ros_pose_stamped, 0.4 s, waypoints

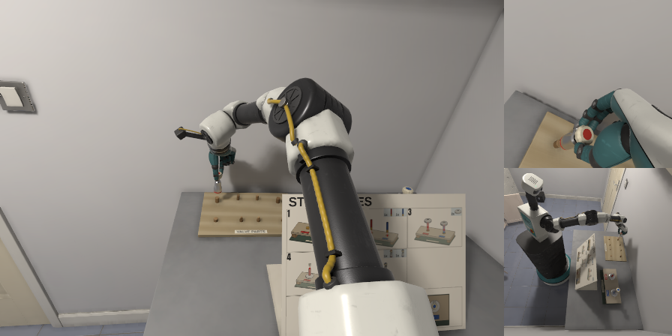R 562 -599 990, 0 0 -100, 55 -84 0, 22, tips 15 28 125, 24 64 126, 6 66 125, -10 42 57, -21 41 52. Base. Head -55 26. Camera 91 -81 1405, 48 -73 -48, -81 -58 7
pose: {position: {x: 0.5617, y: -0.5990, z: 0.9900}, orientation: {x: 0.959, y: 0.284, z: 0.001, w: 0.001}}
gripper: {position: 0.0222}
thumb: {thumb_x: 0.0155, thumb_y: 0.0277, thumb_z: 0.1245}
index: {index_x: 0.0239, index_y: 0.0640, index_z: 0.1257}
middle: {middle_x: 0.0062, middle_y: 0.0659, middle_z: 0.1250}
ring: {ring_x: -0.0102, ring_y: 0.0415, ring_z: 0.0570}
little: {little_x: -0.0215, little_y: 0.0409, little_z: 0.0520}
base: {forward: 0.0000, left: 0.0000, turn_left: 0.000}
head: {pan: -0.957, tilt: 0.452}

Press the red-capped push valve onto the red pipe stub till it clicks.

pose: {position: {x: 0.5432, y: -0.5998, z: 1.0621}, orientation: {x: 0.940, y: 0.342, z: -0.001, w: -0.001}}
gripper: {position: 0.0073}
thumb: {thumb_x: 0.0172, thumb_y: 0.0428, thumb_z: 0.1205}
index: {index_x: 0.0229, index_y: 0.0554, index_z: 0.1236}
middle: {middle_x: 0.0057, middle_y: 0.0593, middle_z: 0.1223}
ring: {ring_x: -0.0102, ring_y: 0.0421, ring_z: 0.0565}
little: {little_x: -0.0212, little_y: 0.0413, little_z: 0.0515}
base: {forward: 0.0000, left: 0.0001, turn_left: 0.001}
